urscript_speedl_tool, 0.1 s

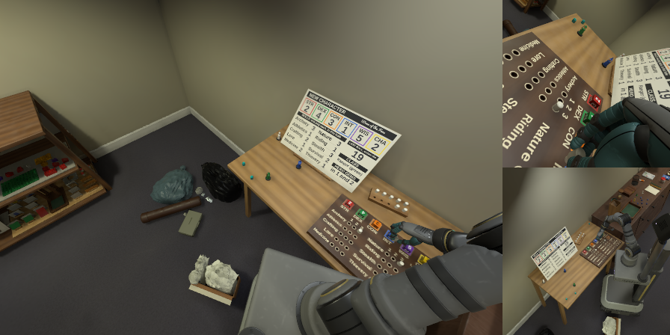R 485 642 193, 0 100 2, -53 -1 85, 6, tips 12 30 104, 20 47 105, 5 50 105. Base. Camera 1483, 0 80 61, 100 0 0

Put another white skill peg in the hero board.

speedl(in_tool([0.095, -0.040, 0.086, -0.01, -0.03, -0.29]), a=5)
rq_move(255)
set_thumb([0.000, 0.000, 0.000])
set_index([0.000, 0.000, 0.000])
set_middle([0.000, 0.000, 0.000])
set_base([0.000, 0.000, 0.00])
